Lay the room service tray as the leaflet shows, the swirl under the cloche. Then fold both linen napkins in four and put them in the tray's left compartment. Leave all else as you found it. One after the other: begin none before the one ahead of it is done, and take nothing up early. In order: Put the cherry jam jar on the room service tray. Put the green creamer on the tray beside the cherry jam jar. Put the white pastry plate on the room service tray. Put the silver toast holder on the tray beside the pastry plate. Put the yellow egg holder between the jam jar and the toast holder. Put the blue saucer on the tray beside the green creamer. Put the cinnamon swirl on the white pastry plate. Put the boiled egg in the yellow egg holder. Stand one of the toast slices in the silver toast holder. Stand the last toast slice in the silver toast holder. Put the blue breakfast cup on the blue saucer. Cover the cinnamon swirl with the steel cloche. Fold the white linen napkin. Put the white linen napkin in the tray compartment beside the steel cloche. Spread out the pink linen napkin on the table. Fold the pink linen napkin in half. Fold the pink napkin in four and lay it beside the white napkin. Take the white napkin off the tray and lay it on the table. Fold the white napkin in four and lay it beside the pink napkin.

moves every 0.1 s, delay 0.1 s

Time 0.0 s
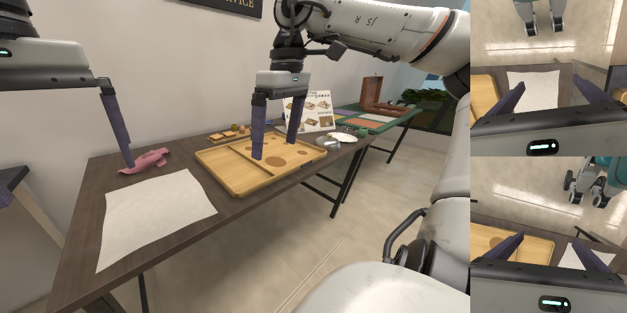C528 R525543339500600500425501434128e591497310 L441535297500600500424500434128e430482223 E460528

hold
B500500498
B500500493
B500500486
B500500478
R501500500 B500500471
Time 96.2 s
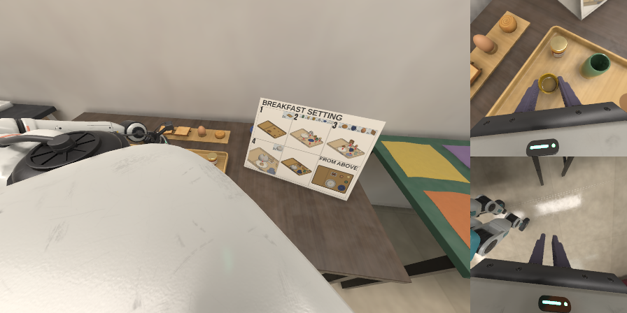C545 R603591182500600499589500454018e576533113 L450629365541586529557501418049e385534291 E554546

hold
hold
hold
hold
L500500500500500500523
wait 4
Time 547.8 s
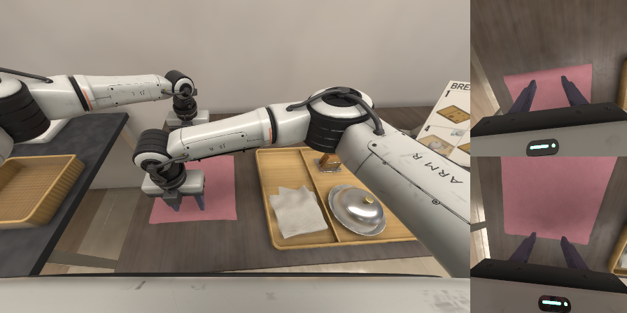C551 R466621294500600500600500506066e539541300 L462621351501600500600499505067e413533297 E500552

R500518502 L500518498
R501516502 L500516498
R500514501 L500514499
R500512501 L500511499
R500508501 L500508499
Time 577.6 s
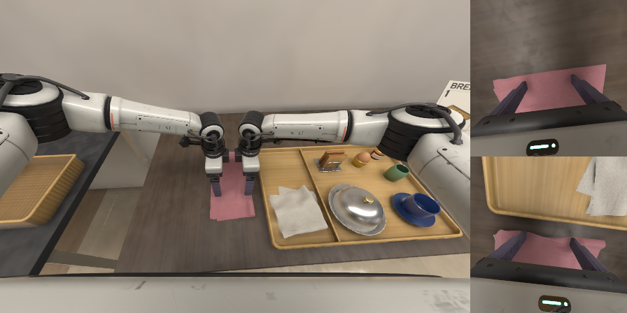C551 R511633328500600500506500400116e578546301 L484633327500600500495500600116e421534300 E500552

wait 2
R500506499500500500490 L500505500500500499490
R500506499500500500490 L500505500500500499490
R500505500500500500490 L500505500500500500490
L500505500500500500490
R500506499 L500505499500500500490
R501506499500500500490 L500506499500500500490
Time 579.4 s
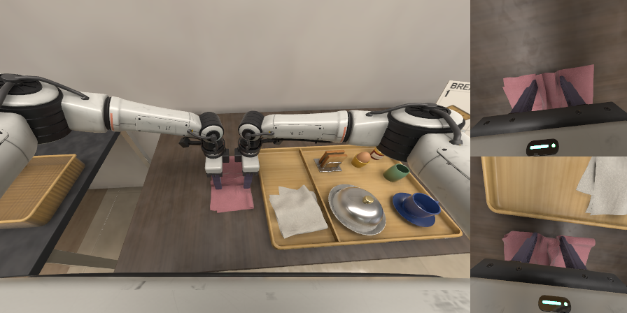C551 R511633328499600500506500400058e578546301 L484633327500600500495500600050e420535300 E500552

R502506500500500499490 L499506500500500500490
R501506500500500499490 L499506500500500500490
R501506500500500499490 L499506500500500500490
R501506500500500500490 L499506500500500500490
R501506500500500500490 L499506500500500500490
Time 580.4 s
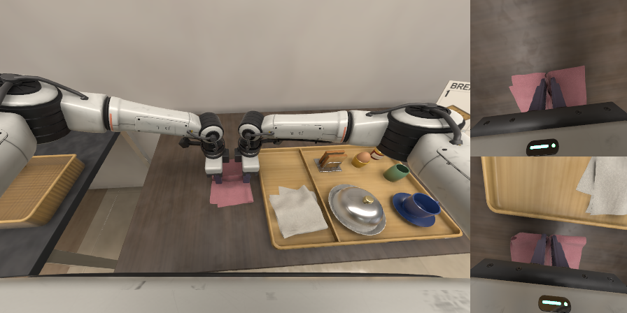C551 R511633328499600500506500400012e578546301 L484633327500600501495499600006e420534300 E500552

R502506500500500499494
hold
hold
hold
R501506500500500499490
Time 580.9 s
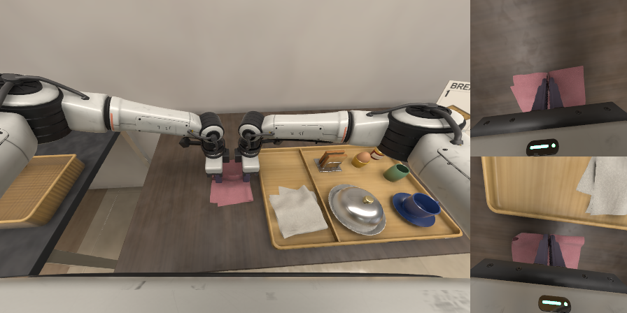C551 R511633328499600500506500400005e578546301 L484633327500600501495499600006e421534300 E500552

hold
L498507499
hold
hold
L498506499
hold
hold
hold
hold
L498507499
hold
hold
L498506499
hold
hold
hold
hold
L498507499
hold
hold
L498506499
hold
hold
L499502500
L499503499
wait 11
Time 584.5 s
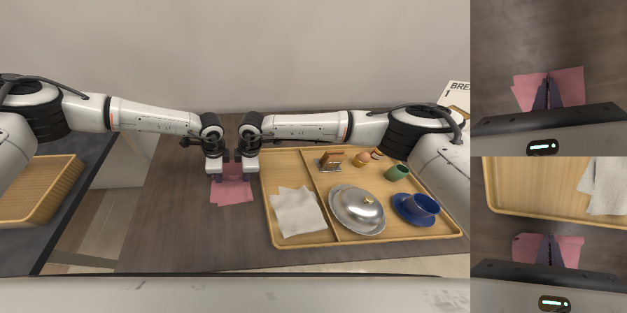C551 R511633328500600501506501400003e578546301 L484633327500600501495499600006e421534300 E500552

hold
hold
hold
hold
hold
hold
L499501500500500500509
L499499500
L499499500
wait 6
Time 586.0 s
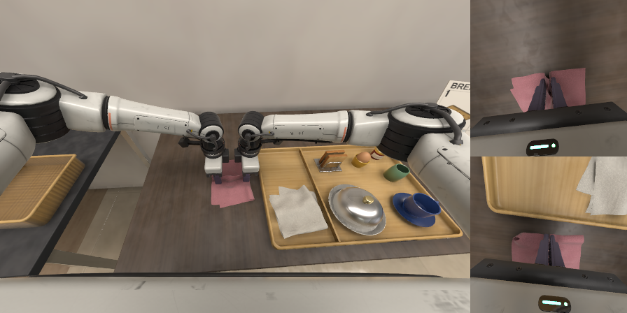C551 R511633328500600501506501400003e578546301 L484632326500600501495499600015e420534300 E500552

L500501501
hold
hold
L500501501499500500493
L500501501499500500493
L500501500500500500493
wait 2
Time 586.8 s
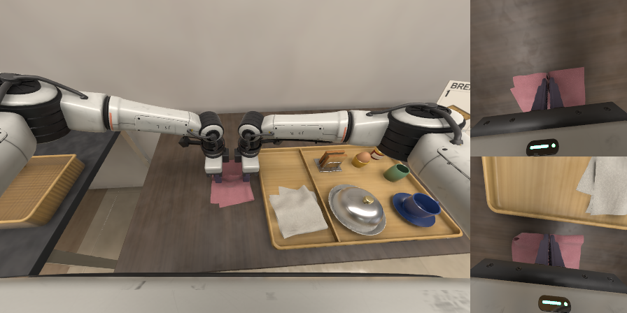C551 R511633328500600501506501400003e578546301 L484632326500600501495499600007e420534300 E500552

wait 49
L500500501
L500499501
L500498501
L500498500
L500498500
L500498501
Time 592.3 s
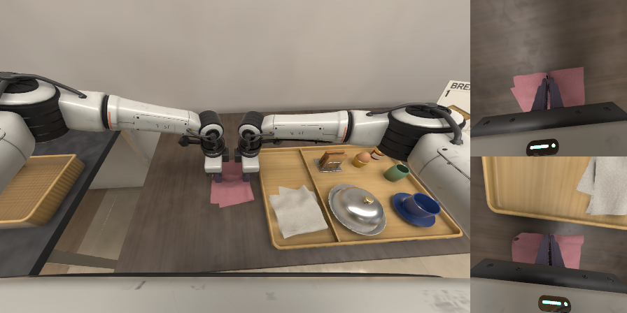C551 R511633328500600501506501400003e578546301 L484631326500600500495500600007e420534300 E500552

L500498501
L499498501
L499498501
L500499501500500500495
hold
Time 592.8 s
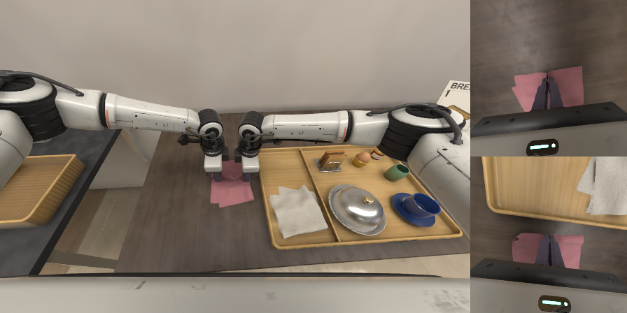C551 R511633328500600501506501400003e578546301 L484630326500600501495500600006e420533300 E500552

L500500501
hold
hold
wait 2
R502502500 L500497500
R502498500 L500493500
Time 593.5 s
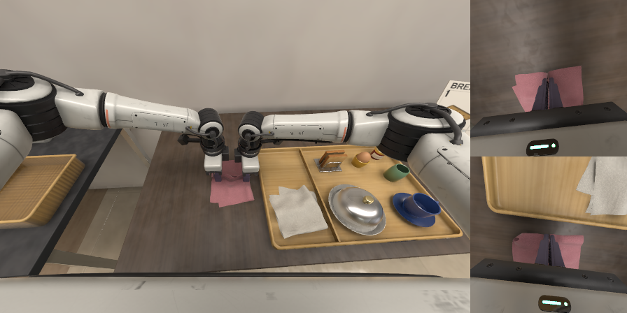C551 R511633328500600501506501400003e578546301 L484629326500600501495499600005e420533300 E500552

R501492500 L499489500
R501486500 L499486500
R502483500 L499483500
R501482500499500500500 L499482500
R501481500 L499482500
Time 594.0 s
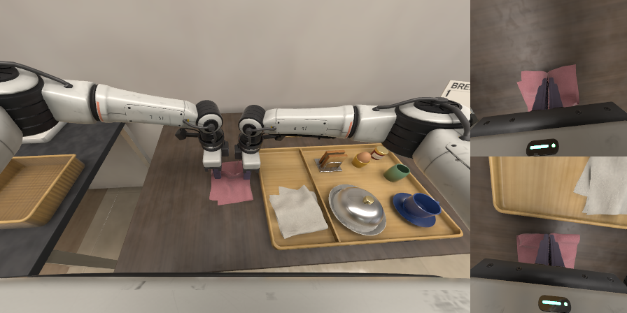C551 R511627328500600500506500400003e580542301 L484622326500600501495499600005e418528299 E500552

R501481500 L499481500
R501481499 L500480499
R501481500 L500481500
R501480500 L499481500
R501481500 L499481500
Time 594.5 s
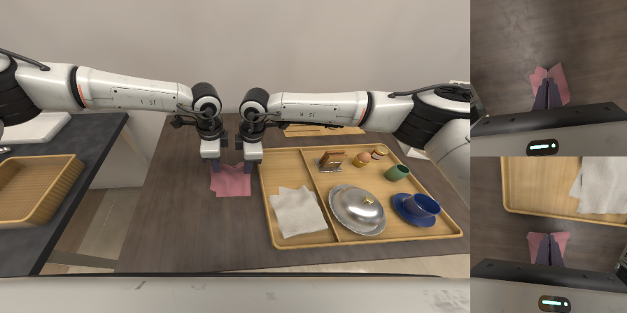C551 R511616327499600500506500400003e581537301 L484612326500600501495499600005e417523298 E500552

R501481500 L499481500
R501482500 L499482499
R501484500 L499483500
R501485500 L500485500
R501487500 L500487500
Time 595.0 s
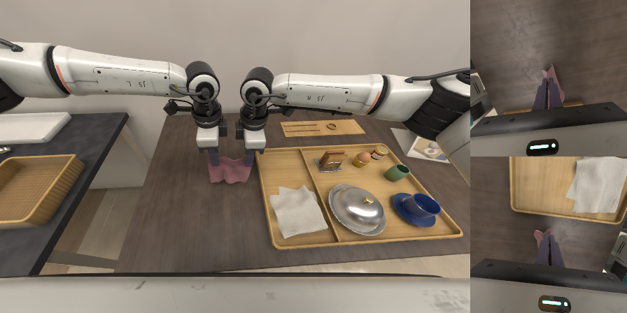C551 R511606327499600500505500400003e582532301 L484602326501600501495499600005e416518297 E500552

R501489500500500499500 L499489500
R501491499 L499491500
R500493499 L499493500499499500500
hold
hold
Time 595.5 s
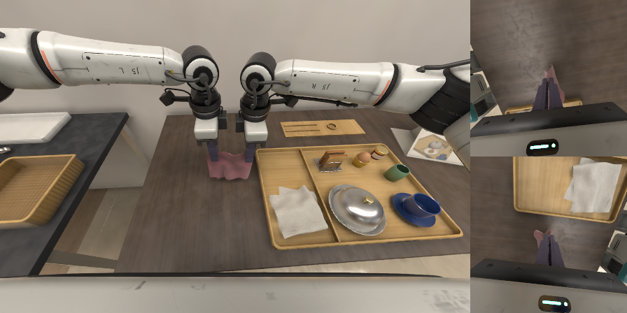C551 R511600327500600500505500400003e581530301 L484597326501600500494500600005e415517297 E500552

hold
hold
hold
hold
hold
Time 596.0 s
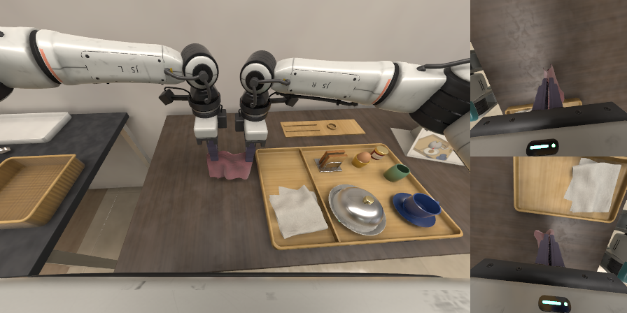C551 R511600327500600500505500400003e581530301 L484597326501600500494500600005e415517296 E500552

hold
hold
hold
hold
hold
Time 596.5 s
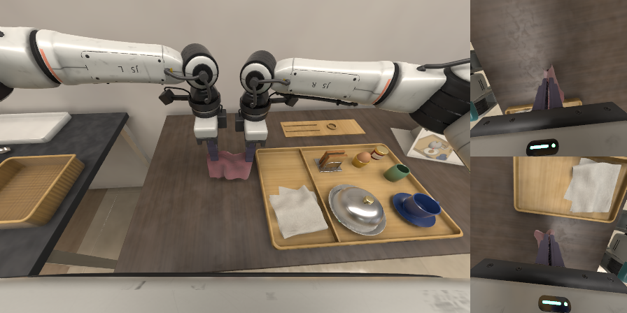C551 R511600327500600500505500400003e581530301 L484597326501600500494500600005e415517297 E500552

hold
hold
hold
hold
hold
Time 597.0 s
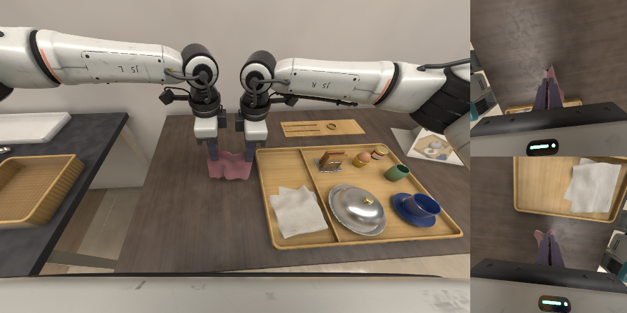C551 R511600327500600500505500400003e581530301 L484597326501600500494500600005e415517297 E500552

hold
hold
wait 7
B500500498
B500500488
B500500475
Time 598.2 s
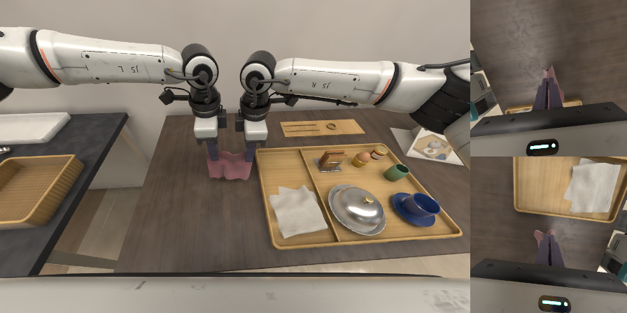C551 R511600327500600500505500400003e582530301 L484597326501600500494500600005e416517297 E500552

R502501501 L501500500 B500500468
L501500500500501501500 B500500474
B500500488
L498501500
hold
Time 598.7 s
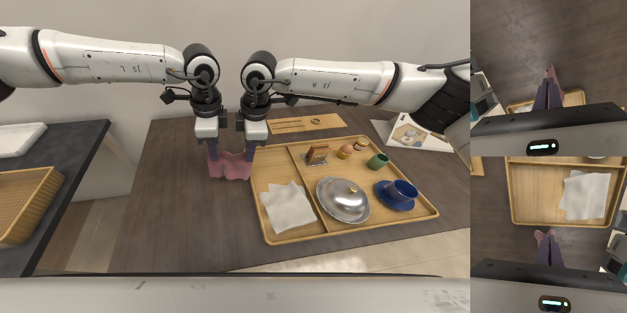C551 R511600327500600500505500400003e582530301 L484597326500600500495500600005e416516297 E500552

hold
R501500500
L499500500
hold
hold
R500500500500500500500 L500500500
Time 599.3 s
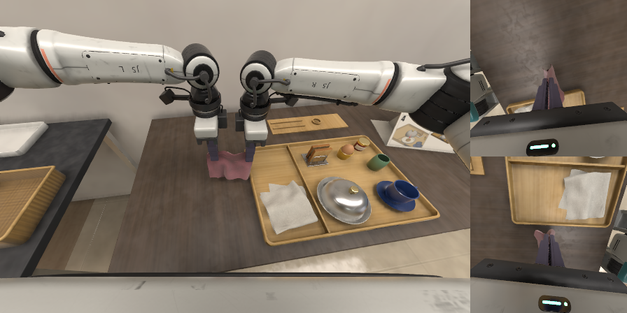C551 R511600327500600500505500400003e581530301 L484597326500600500495500600005e416516297 E500552

hold
R503500504501500500500 L502500503501500500500
R506499509502499500500 L506499508502499500500
R509497513503499500500 L509499512502499500500
R511497517503499501500 L511499516503499499500
R513497520503499501500 L513499518504499499500
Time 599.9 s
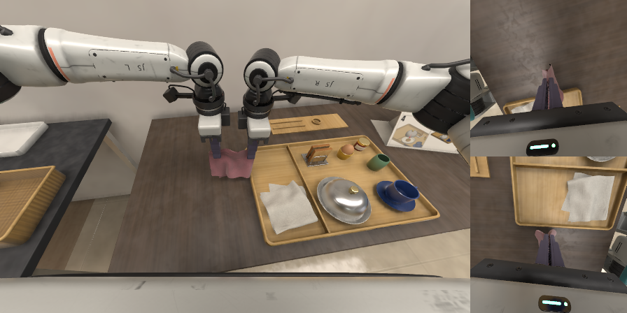C551 R514599332499600503507503400003e584529301 L487596330500600502494498600005e419517298 E500552

R514496521504498501500 L514498519505498499500
R514495521505498501500 L515498519505498499500
R514495522505499501500 L515498520505498499500
R514496522505499501500 L515498520505499500500
R514497522505498502500 L515498520505499500500
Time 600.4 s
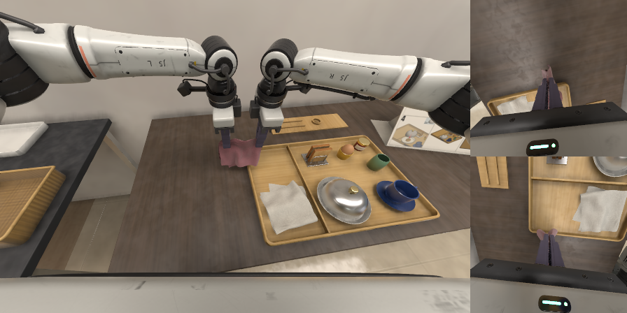C551 R522597343497599510509510401003e589529299 L494595341502599510490490599005e428517300 E500552

R515497522505498502500 L515499521505499500500
R516499521506499501500 L516500521506499500500
R516500521507499500500 L516501520508499500500
R516500521508499501500 L516501520509499500500
R516500522508499501500 L517501520508499500500
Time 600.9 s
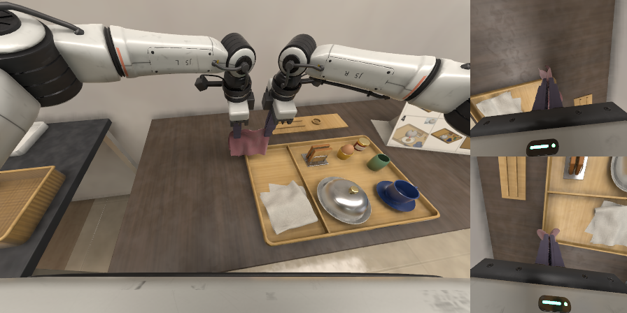C551 R530596355494598521512521403003e595529296 L503595352501598522489479597005e438518301 E500552

R516501522508499501500 L517501521507499501500
R516501521508499501500 L516501521508499501500
R517500521508499501500 L517501520508499501500
R517502519507499501500 L517502518508499501500
R518504517506500501500 L518505516507499501500
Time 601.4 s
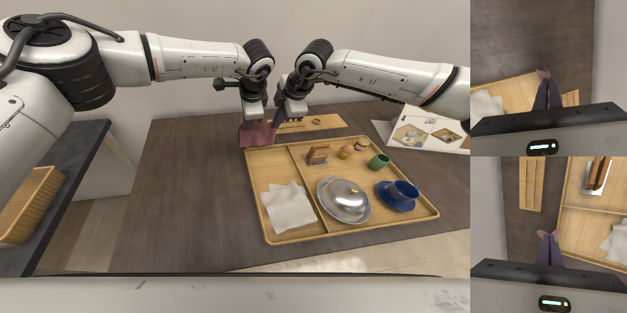C551 R539597367492594534513535407003e601532293 L512596363498594535487466593005e451520301 E500552

R517506514506500501500 L517507514506500500500
R515508510505500500500 L515508511505500500500
R511510507504500500500 L512509507504500500500
R508510505 L508509504503500500500
R505509502501500500500 L505510502
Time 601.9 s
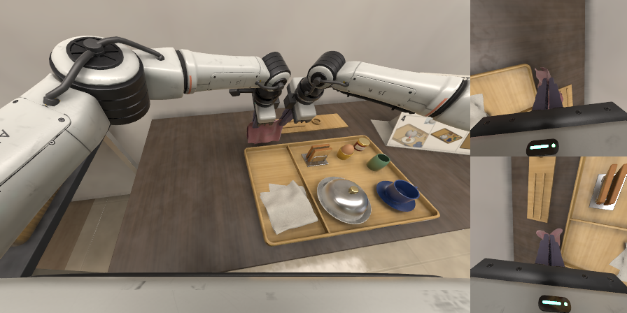C551 R547601373491590542513543411003e605535291 L520600369498590543487457590005e460525300 E500552

R502509501501500500500 L502509501501500500500
R501506500 L501506501
hold
hold
hold
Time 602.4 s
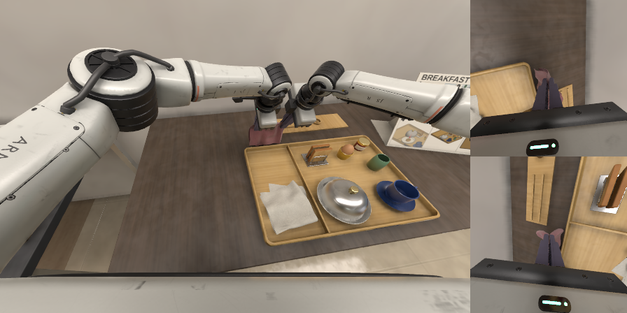C551 R548604374491590543513544411003e605536290 L521603370497590544487456589005e461527300 E500552

hold
hold
L500499499
hold
hold
hold
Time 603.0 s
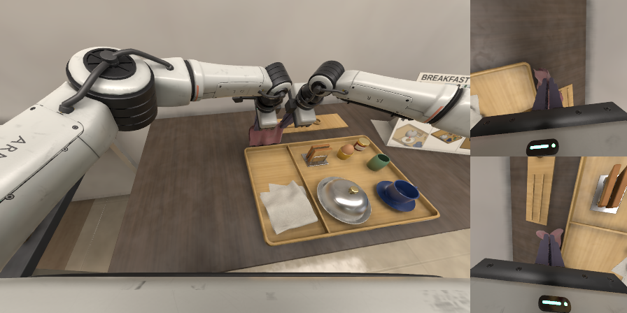C551 R548604374491590543513544411003e605536290 L521603369497590544487456589005e461527300 E500552

hold
hold
hold
hold
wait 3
R500503502501500501500 L499503502501500500500
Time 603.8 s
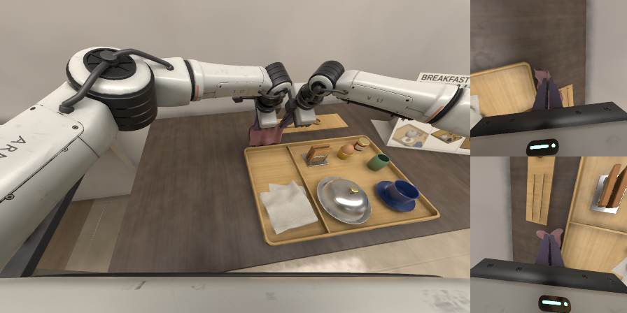C551 R548604374491590543513544411003e605536290 L521603369498590544487456589005e461527300 E500552

R500505504502500501500 L499506503502500501500
R500508503502500500500e500501500 L499508503503500501500
R500510500502500500500 L500509501
R500509496501500500500 L500510496500500500500
R502508491498500500500 L502509491498500500500
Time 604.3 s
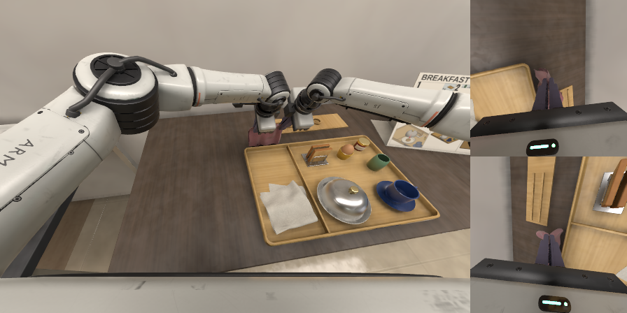C551 R548609373490589545512546412003e606538290 L521608369497589546488454588005e461529300 E500552

R502506488496500500500 L502506488497500500500
R502504485495500499500 L502503486495500499500
R502503484495500499500 L502503485495500499500
R502503485495500500500 L502503485495500500500
R503504486495500500500 L502504486495500500500
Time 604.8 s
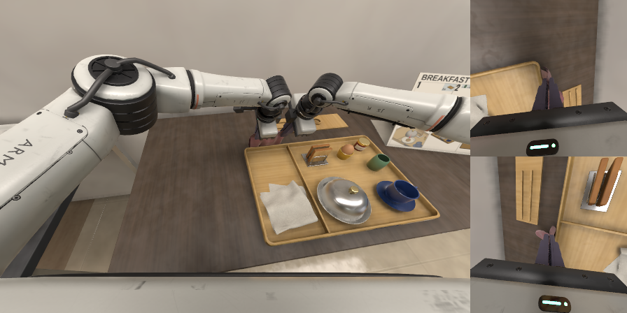C551 R549611366491592538513539409003e608538288 L522610362498592539487461591005e460529300 E500552

R502505486495499499500 L502506486495500499500
R502507486495499499500 L501507486496500499500
R502508486496500499500 L501508486497500500500
R502508486497500500500 L502509487497500500500
R503508487497500500500 L502509487496500500500
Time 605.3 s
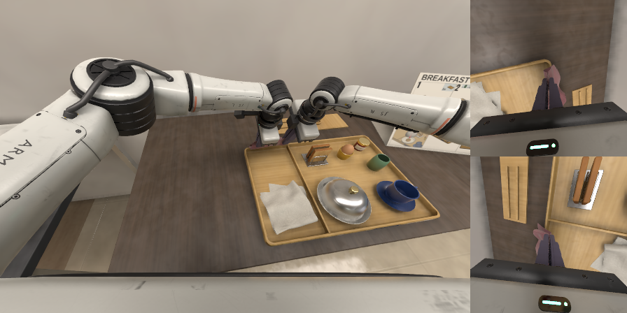C551 R550614359492595531514532406003e609538287 L523614355499595532487468594005e459530300 E500552

R502509487496500500500 L502508487496500500500
R502509487496500499500 L502508487497500500500
R502509487497500499500e501502499 L502509487497500499500e498508501
R502509488498500500500e503499498 L502510488e492523501
R502510488498500500500 L502510488498500500500e493532500
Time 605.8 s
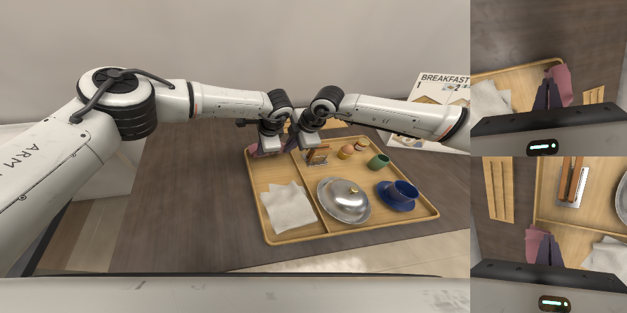C551 R551620351493596525514526404003e611539286 L524618347500596526487474596005e457536301 E500552

R502509489497500500500 L501510489498500500500e496529499
R502510488 L501510489498500500500e497523498
R501509488498500500500 L501509489498500500500e497522497
R501508489 L501508489e497522496
R502506490498500500500 L501507490499500500500e499519496
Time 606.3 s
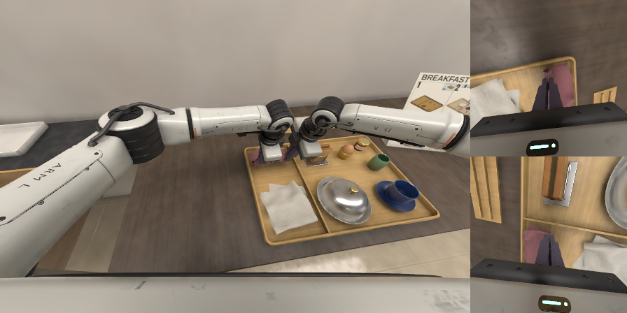C551 R552624345493597522514523404003e613541284 L525623341500597523487477596005e455550299 E500552

R502505491 L502506491e500516496
R502505493 L501505493499499500500e500512497
R501504494499500499500 L501504494e500509497
R500503495 L501503495499500500500e501506498
Le501503499
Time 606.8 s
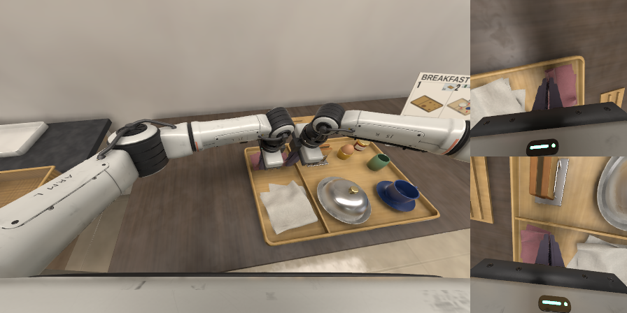C551 R553627341493598520514521403003e614541283 L526626337500598521486479597005e455556298 E500552

hold
hold
hold
R500500500499500500540 L500500500499500500540
R500500500498500500540 L500500500498500500540
R500500499497500500540 L500500499497500499540
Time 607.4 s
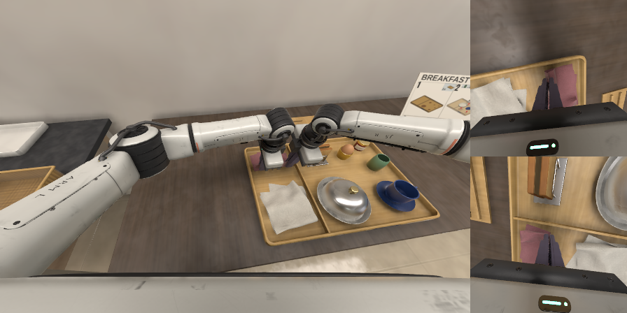C551 R553627341494598518514518403003e613541283 L526626337500598519486481597019e456556298 E500552

R500499498496500500540 L500500498496500499540
R501499496496501499540 L500499496496501499532
R501498494496501499538 L501498494496501500500
R501498491495501500500 L501497493495501500500
R502497490495501500500 L502496491495501499500
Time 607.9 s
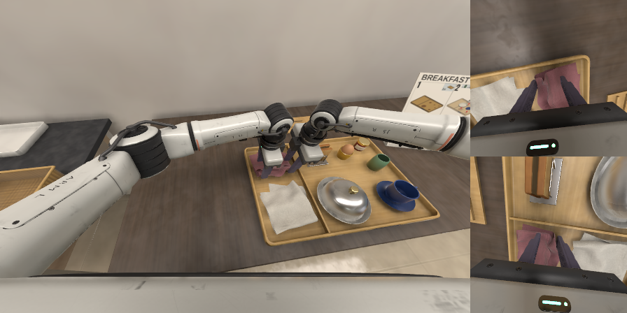C551 R553626338494599511513511401059e612541284 L526625335502599511487489599062e456556298 E500552

R502495489495501499500 L502495491496501499500
R501493489496501499500 L501494491496501500500
R501491491497501500500 L501491492496501500500
R502488492497501500500 L501488493497501500500
R501484495497501500500 L501485496498501500500
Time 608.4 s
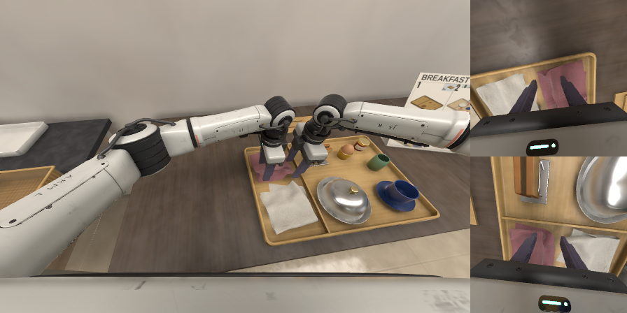C551 R554622333495600504511504401062e613539283 L527621330503600505489496599062e456554298 E500552

R500482497497500499500 L500482497497500500500
R500479500 L500478499
R500476502498500500500 L500476502498500500500
R500475503 L500475503
R499477503 L499477503
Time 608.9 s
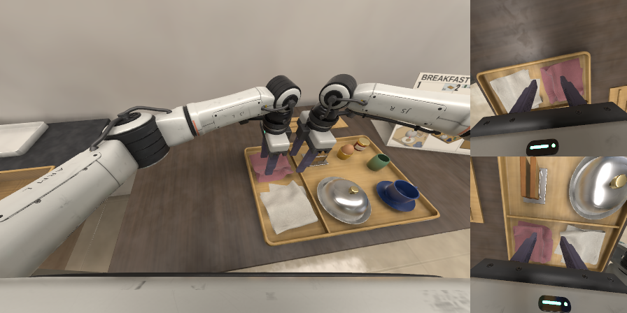C551 R554610333496600500511501401062e613534284 L527609330503600501489500599062e457548299 E500552

R499486502 L500486503
L500496501
hold
hold
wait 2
R500500500500498500480 L493498501500505500508
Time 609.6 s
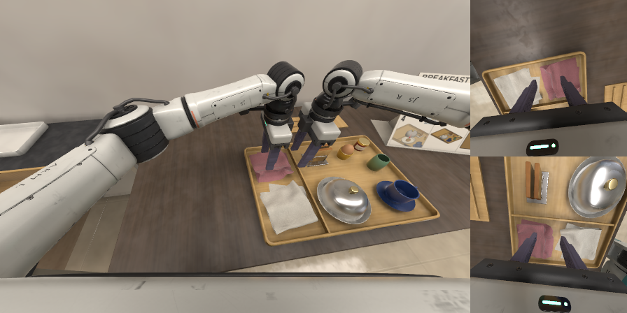C551 R554606334496600500511500401062e613533284 L527605331503600501489500599062e457546300 E500552

R500500500500495499500 L486495502501510499500
R500500500500494499500 L483494503502512499500
R500500500500494499500 L483495503502512500500
R501500500500494500500 L483495502502512500500
R501500500500494500500 L483494502502513500500
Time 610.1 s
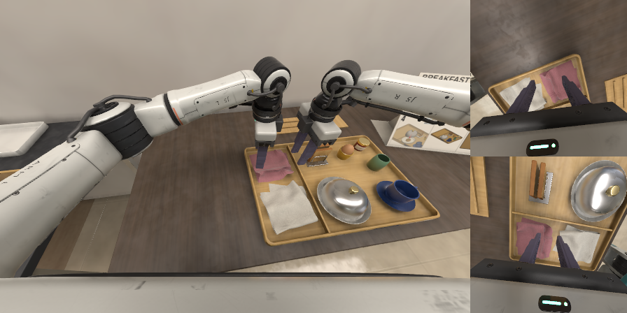C551 R554606334497600499521500402042e612533285 L518602332504600504511496599070e447546301 E500552

R500500500500494499500 L482494502502513500500
R499500500500494499500 L482494502502513500500
R500500500500494499500 L481494502501514500500
R500499499500494499500 L481494502501514500500
R500499499501493500500 L481494501502514500500
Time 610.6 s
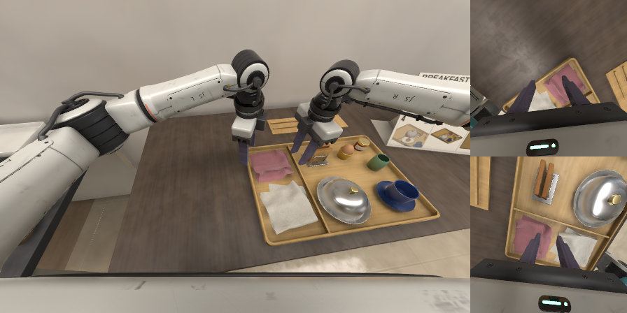C551 R554606334499600499532500405042e612533285 L508599333506600506536492593070e435545301 E500552

R500500499501493500500 L481494501503514500500
R500500499500493499500 L481494501502515500500
R500500499500493499500 L481494501502515500500
R500500500500493499500 L481495500502515500500
R500500499500493499500e498495501 L481495499502515500500
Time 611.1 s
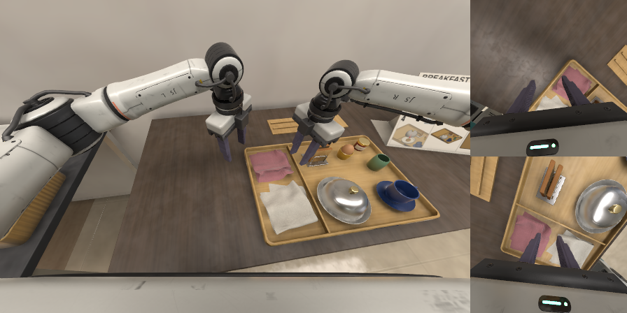C551 R554606333500600500545500411042e612533285 L498596333508599509561488579070e423543300 E500552

R500500499500492499500 L481494499503516500500
R499500499501490500500 L480494500505516499500
R500501498502489500500 L480494500507516499500
R500501498502488500500 L481494500508516499500
R500502497502487500500 L481493500508516499500
